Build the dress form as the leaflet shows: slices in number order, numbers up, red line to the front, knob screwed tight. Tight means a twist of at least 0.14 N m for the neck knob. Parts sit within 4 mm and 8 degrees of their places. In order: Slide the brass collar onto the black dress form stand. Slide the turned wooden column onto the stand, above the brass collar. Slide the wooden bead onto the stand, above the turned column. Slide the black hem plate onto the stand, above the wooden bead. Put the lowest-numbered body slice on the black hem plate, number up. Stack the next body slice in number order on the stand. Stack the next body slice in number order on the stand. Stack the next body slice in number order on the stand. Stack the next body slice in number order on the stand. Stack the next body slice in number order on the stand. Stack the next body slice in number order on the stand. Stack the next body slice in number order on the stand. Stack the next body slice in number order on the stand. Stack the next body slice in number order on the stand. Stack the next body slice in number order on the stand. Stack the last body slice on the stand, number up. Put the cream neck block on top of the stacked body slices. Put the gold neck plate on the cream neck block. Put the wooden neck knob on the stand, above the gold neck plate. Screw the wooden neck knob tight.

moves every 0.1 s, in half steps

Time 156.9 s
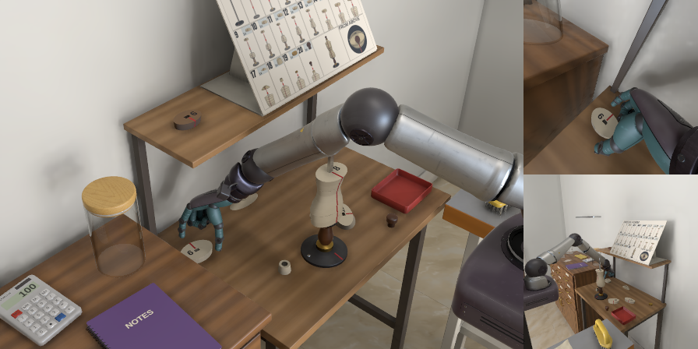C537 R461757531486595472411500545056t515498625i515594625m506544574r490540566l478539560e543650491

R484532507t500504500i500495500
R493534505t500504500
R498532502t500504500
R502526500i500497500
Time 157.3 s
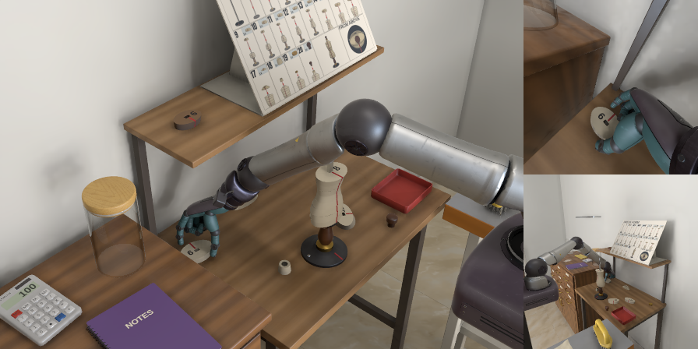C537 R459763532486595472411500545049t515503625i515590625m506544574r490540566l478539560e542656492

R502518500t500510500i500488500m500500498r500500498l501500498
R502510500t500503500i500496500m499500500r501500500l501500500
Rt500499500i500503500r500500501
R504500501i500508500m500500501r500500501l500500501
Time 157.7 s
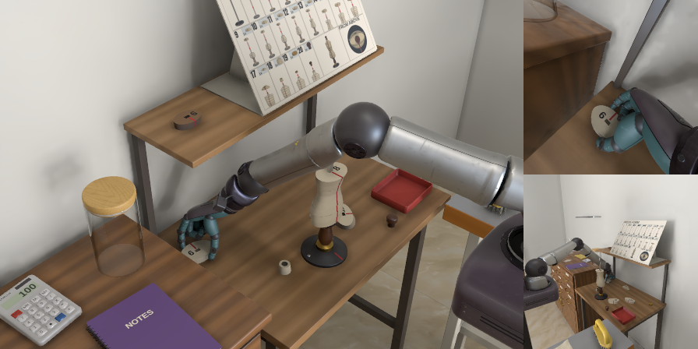C537 R458766532486595472411500545044t515506625i515586626m506544574r490540566l479539560e541658493

Ri500505500
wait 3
Rt500503500i500496500
hold
Rt500503500i500496500
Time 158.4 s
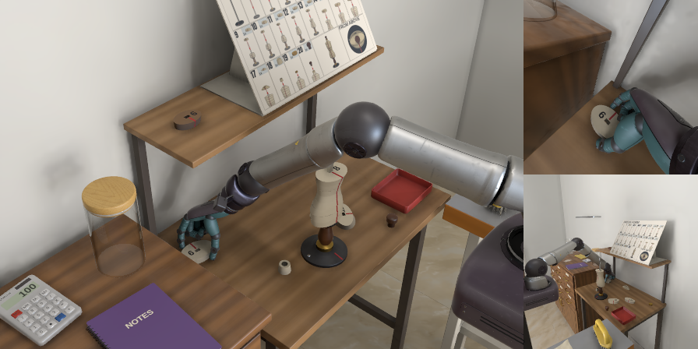C537 R459766532486595472411500545045t515505625i515587626m506544574r490540566l479539560e541658493

Rt500503500i500496500
Rt500503500i500496500
Rt500503500i500496500
Rt500503500i500495500
Ri499500500
Ri500497500l500500499
Rt500507499i500493499m500500498r500500498l500500498
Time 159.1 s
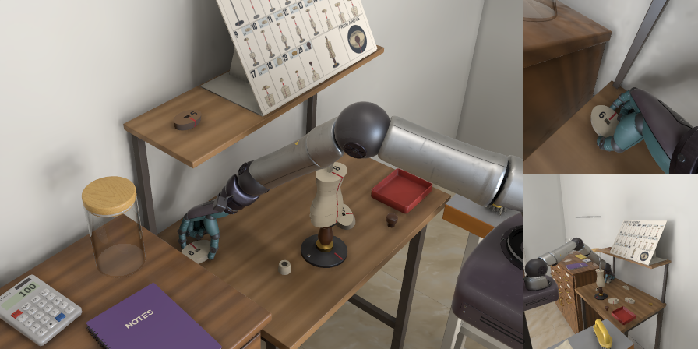C537 R459766532486595472411500545038t515510625i515582626m506544574r490540566l479539559e541658493

Rt500510499i501488499m500500497r500500497l501500497
Rm500500497r500500497
R506490499500502500500t500513499i501487499m500500497r500500497l501501497
R515474497500506500500m500500497r500500497
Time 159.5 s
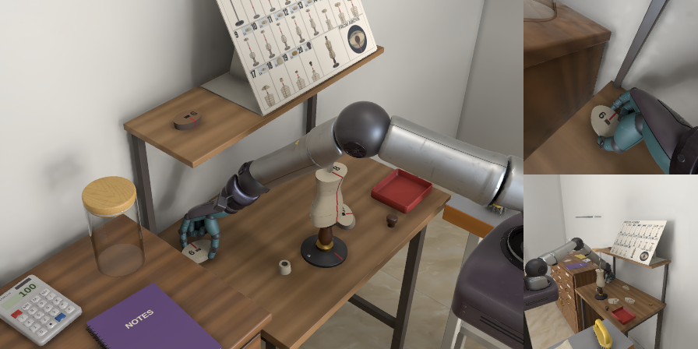C537 R459765532486595472411500546037t515511624i515580625m506544570r490540562l479540556e541658493

R528458493500514500500t501513499m500500497r500500497l500500498
R543450487500522500500m500500497r500500497l500500498
R558446484500532500500
R569444480500538500500t501512499m500500497r500501497l500501498e527412454
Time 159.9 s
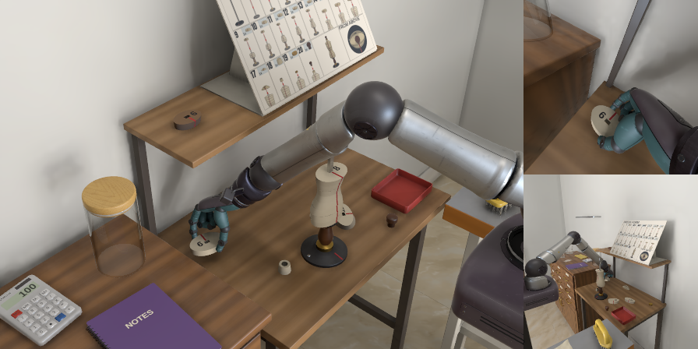C537 R466756530481595475419500558036t515511624i515580625m506544567r490540559l479540554e544646489

R573444479500544500500
R575444479500546498500m500500497l500501498
R573446481500546498500
R570444484500546498500m500501498r500501499
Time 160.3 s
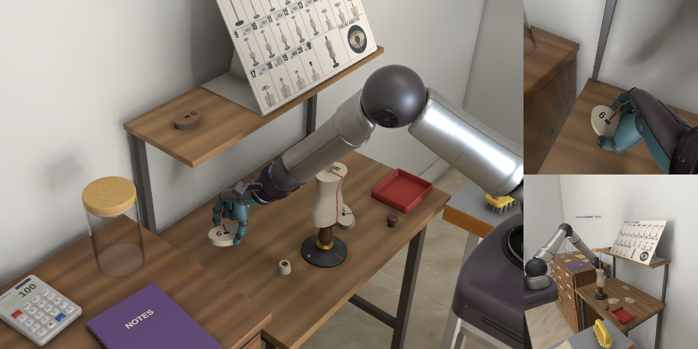C537 R478747526475595481438500578036t515511624i515580625m506544564r490541557l478541552e549632477

R566444485500546500500
R563440487500546500500
R559438488500546500500r499501499l500501499
R554434492500546500500
